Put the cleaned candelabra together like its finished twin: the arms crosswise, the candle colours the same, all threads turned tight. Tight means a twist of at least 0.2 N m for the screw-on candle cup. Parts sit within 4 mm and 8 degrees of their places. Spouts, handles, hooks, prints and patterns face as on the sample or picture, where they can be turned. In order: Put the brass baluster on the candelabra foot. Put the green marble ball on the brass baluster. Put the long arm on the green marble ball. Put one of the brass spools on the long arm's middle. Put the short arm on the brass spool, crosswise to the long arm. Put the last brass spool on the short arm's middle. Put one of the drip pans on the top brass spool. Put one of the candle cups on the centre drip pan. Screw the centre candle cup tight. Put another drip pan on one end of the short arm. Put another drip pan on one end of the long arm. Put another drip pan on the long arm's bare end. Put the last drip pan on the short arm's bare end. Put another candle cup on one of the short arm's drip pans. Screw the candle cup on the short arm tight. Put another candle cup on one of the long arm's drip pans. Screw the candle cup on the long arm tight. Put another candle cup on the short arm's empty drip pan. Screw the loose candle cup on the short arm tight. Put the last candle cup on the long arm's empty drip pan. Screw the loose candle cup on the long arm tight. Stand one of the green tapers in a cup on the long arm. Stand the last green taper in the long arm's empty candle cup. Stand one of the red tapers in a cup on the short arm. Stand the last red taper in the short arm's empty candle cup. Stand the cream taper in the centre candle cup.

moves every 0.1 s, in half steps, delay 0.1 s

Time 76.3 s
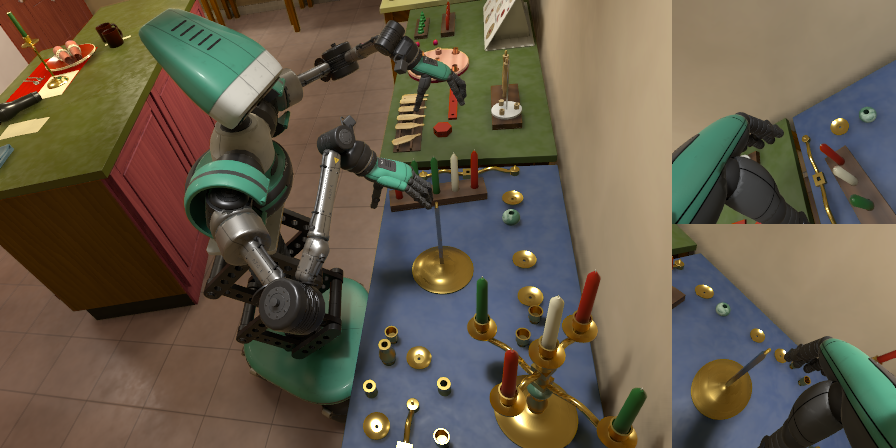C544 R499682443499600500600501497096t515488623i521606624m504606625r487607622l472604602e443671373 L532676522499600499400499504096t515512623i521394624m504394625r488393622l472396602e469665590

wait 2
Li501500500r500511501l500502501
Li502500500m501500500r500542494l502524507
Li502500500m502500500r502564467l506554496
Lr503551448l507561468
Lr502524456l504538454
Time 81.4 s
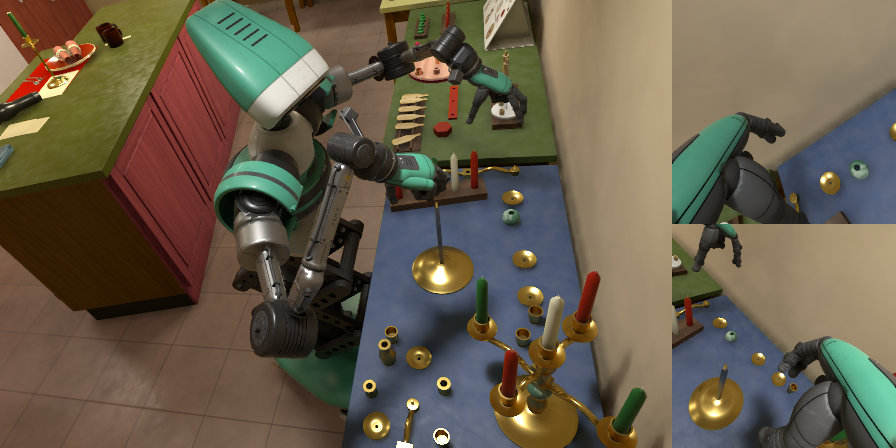C544 R506657419494597525597500523063t515508624i524585625m507588625r490540566l479539560e439667358 L562676496499600499402499520096t515512623i524395624m506394625r490460566l479461560e510665573

R464528458514474508500t500497500i500502500m500499500e357424494
R470534467512478508500e357382510
R477538472511480506500m500501500
R479544471511482504500
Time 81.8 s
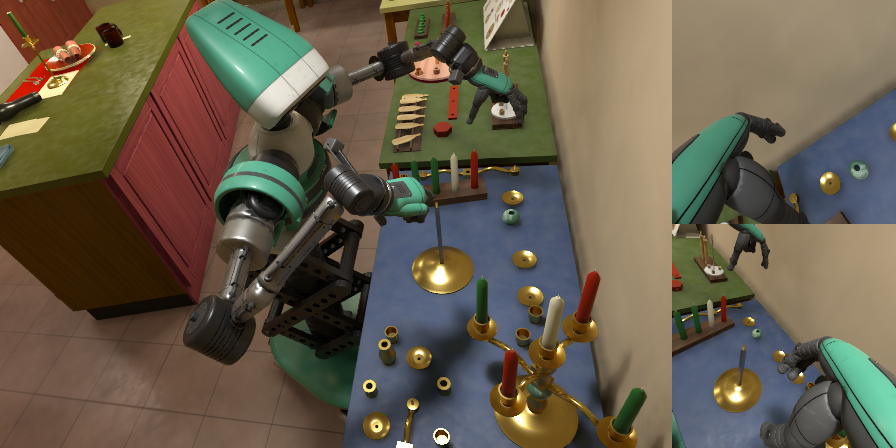C544 R498661410485594532592500540059t515510624i524584625m506585625r490540566l479539559e413654357 L562676495499600499402499520096t515512623i524395624m506394625r490460566l479461560e510665573

R477560465509486503500
R472582460
R466598459
R467604463
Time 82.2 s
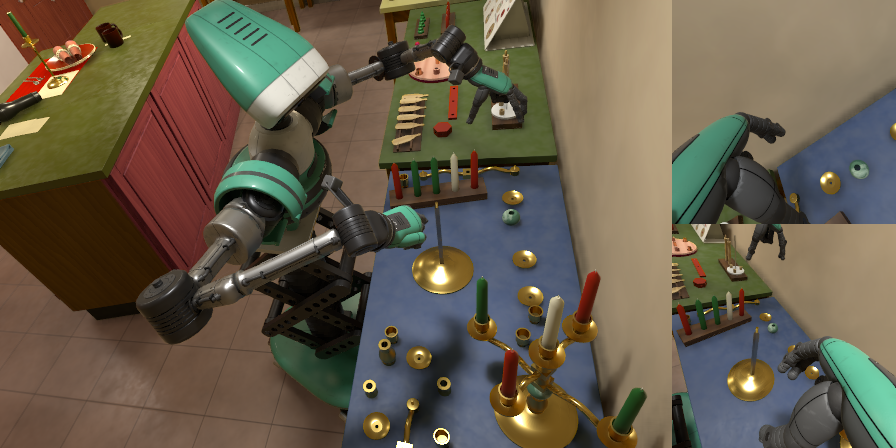C544 R493673404481591536588499548061t515509624i524585625m506585625r490540566l479539559e400643363 L562677496499600499402499520096t515512623i524395624m506394625r490460566l479461560e510665573

R469606465500500500500
R474608466
R474608466
R474606468
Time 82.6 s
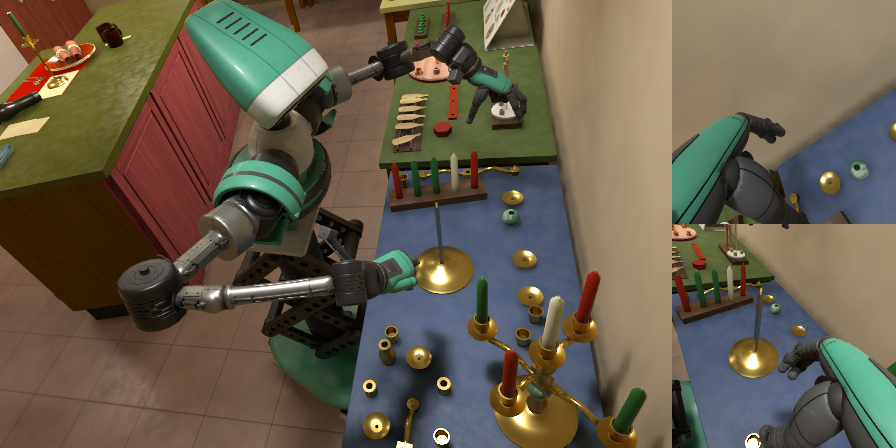C544 R486694397481591536588499548061t515509624i524585625m506585625r490540566l479539559e392640366 L562676496499600499402499520096t515512623i524395624m506394625r490460566l479461560e510665573

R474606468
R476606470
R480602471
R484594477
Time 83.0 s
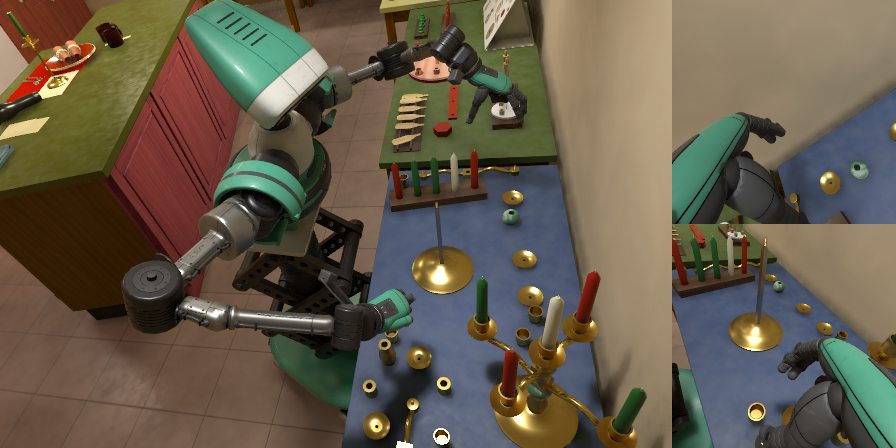C544 R481716390480591536587500548061t515509624i524585625m506585625r490540566l479539559e393642366 L562676496499600499402499520096t515512623i524395624m506394625r490460566l479461560e510665573

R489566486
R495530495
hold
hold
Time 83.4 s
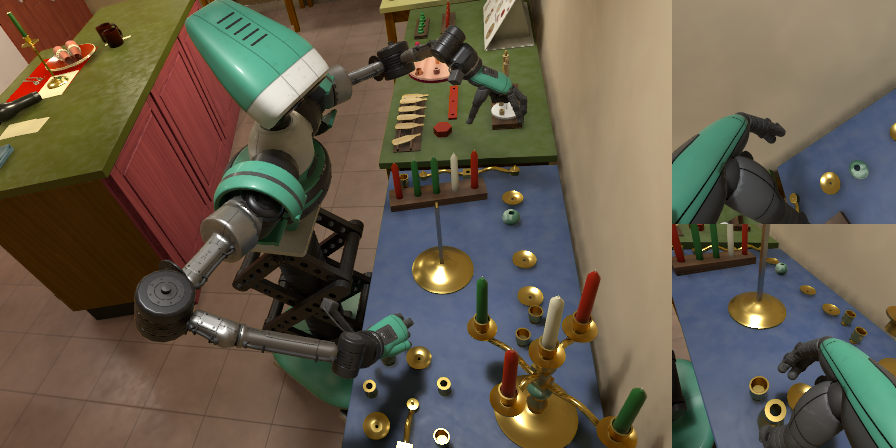C544 R478730387480591536587500549061t515509624i524585625m506585625r490540566l479539559e396645364 L562676495499600500402499520096t515512623i524395624m506394625r490460566l479461560e510665573

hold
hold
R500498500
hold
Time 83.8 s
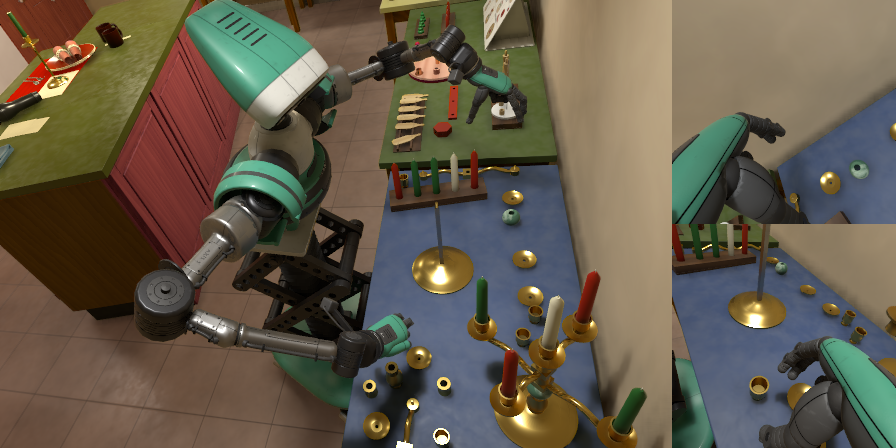C544 R478730387480591535587500549061t515509624i524585625m506585625r490540566l479539559e395645364 L562676496499600499402499520096t515512623i524395624m506394625r490460566l479461560e510665573

hold
R500498500
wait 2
R500498500 L500498500
R500490500e500488500 L498488500e501502494
R500476500e498478500 L498474500e498496490
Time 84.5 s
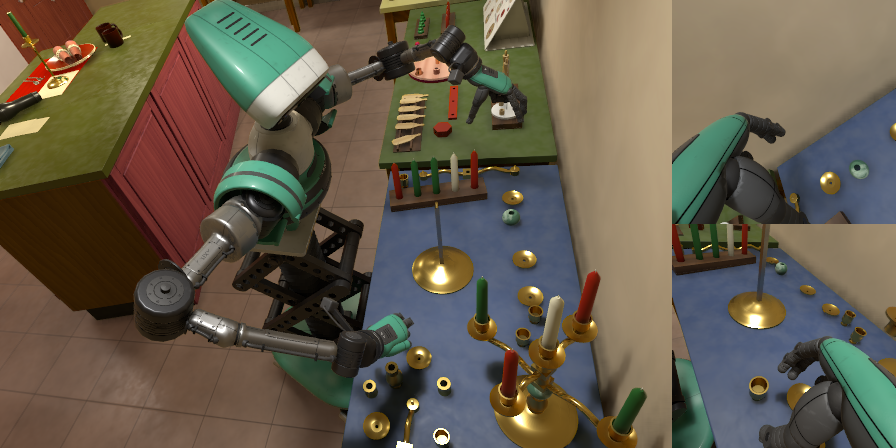C544 R478730387480591535587500549061t515509624i524585625m506585625r490540566l479539559e395645364 L562676496499600500402499520096t515512623i524395624m506394625r490460566l479461560e510665573

R500462500e494468499 L498458500500500498500e496484487
R498450500500500498500e490464500 L498450500e493472485
R498444500e490460500 L496444501e493466485
R498450500e493462497 L498450500e494466487
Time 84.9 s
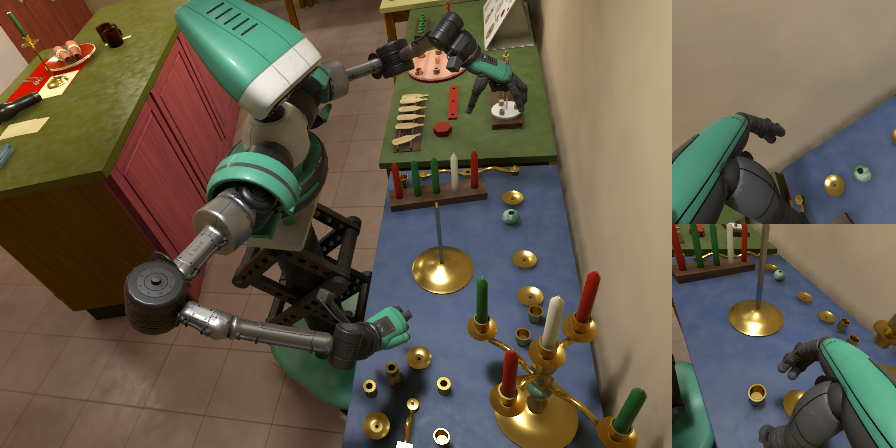C544 R478721387481592535587499549061t515509624i524585625m506585625r490540566l479539559e394640364 L562667496500600499402500520096t515512623i524395624m506394625r490460566l479461560e509662570

R500456502e497464496 L500456500e492466489
R500456500e495462497 L502456500e492464489
R500454500e497460496 L500454500e492460491
R500454500e498460498 L500456500e492462491
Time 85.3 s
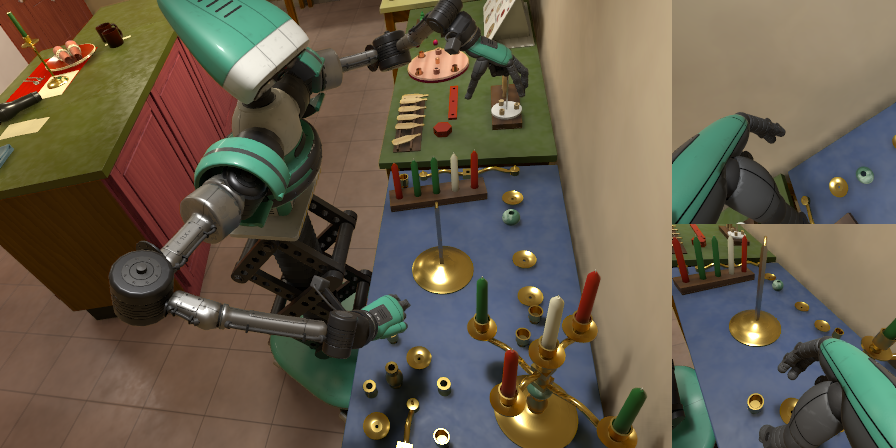C544 R478712387481592535587499549061t515509624i524585625m506585625r490540566l479539559e393632363 L562657496500600499402500520096t515512623i524395624m506394625r490460566l479461560e508655568

R500458500e500462498 L500460500e493464493
R500462500e500464498 L500464500e493466493
R500462500e500464498 L502464500e493466493
R500458500e500462498 L502460500e494464491
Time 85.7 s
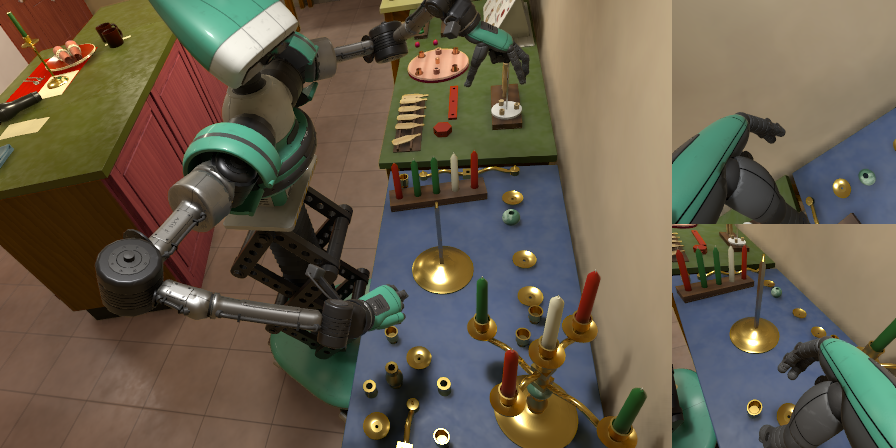C544 R478703387481592535587499549061t515509624i524585625m506585625r490540566l479539559e393624363 L562649496500600499402500520096t515512623i524395624m506394625r490460566l479461560e506647566

R500458500e500460498 L500458500e494466491
R500460500e500460498 L500458500e494466491
R500460500e502460498 L500460500e494468489
R500462500500500502500e504460497 L500464502e494470489
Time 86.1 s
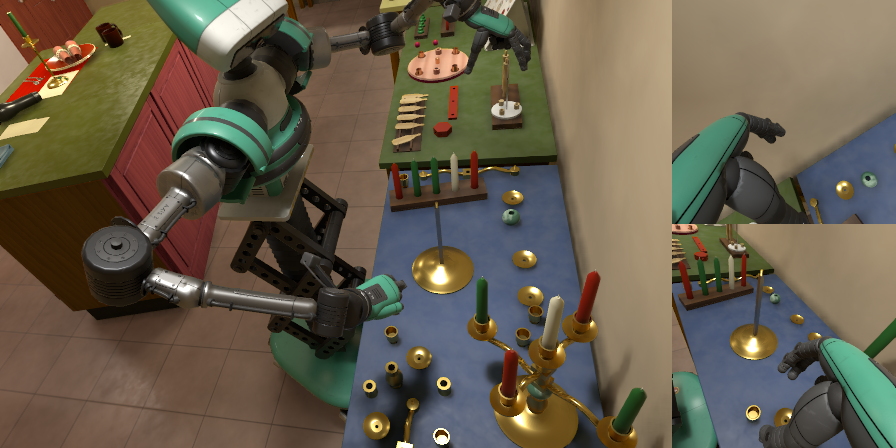C544 R478695387481592535587499549061t515509624i524585625m506585625r490540566l479539559e392616363 L562641496500600499402500520096t515512623i524395624m506394625r490460566l479461560e505641564

R500472500e506464497 L500474500500500502500e492476491
R500488500e504478497 Le496492491
L502498500
hold
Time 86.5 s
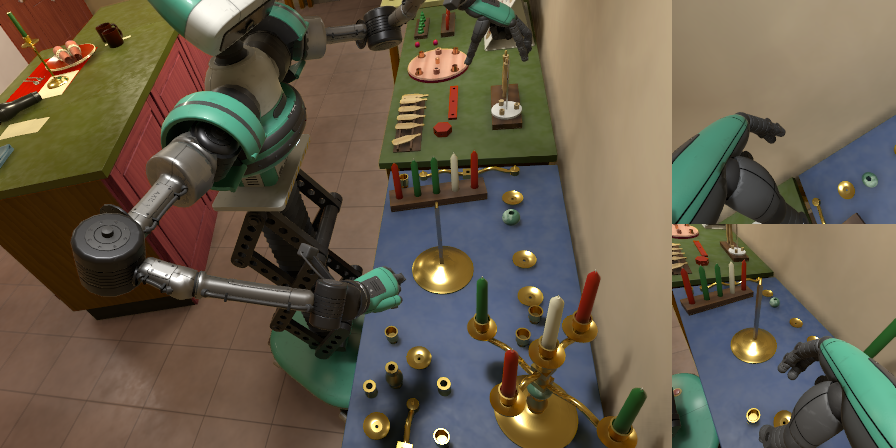C544 R478690387480591536587500549061t515509624i524585625m506585625r490540566l479539559e393609362 L562637496499600499402499520096t515512623i524395624m506394625r490460566l479461560e504636563

hold
hold
hold
R513494492502516502500
